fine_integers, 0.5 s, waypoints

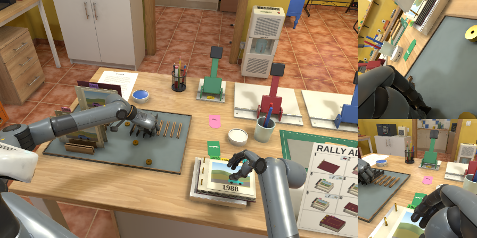R 615 -209 139, -20 54 -82, 92 38 2, 28, tips 17 25 123, 26 69 125, 6 70 124, -13 40 66. L 709 198 35, 35 6 -93, -35 93 -8, 0, tips 16 -41 123, 24 -54 124, 6 -55 124, -13 -40 64. Base. Camera 12 -329 870, 66 37 -65, 50 -86 3
61521,-20933,13893,-14375,-21719,-4800,2831,1691,2460,12342,2555,6927,12455,560,6955,12443,-1310,4011,6641,70922,19833,3472,-5180,27299,-145,0,1627,-4090,12294,2411,-5390,12427,560,-5460,12379,-1318,-4044,6402,0,0,0

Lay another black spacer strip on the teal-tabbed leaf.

62402,-16835,16643,-11160,-24237,-6811,3622,1691,2040,12336,2588,7311,12454,560,7335,12443,-1325,4009,6652,69385,16675,9329,-4888,27366,-1724,0,2160,-7148,10661,2311,-3800,11663,560,-4063,11609,-1322,-4049,5914,-6,1,0
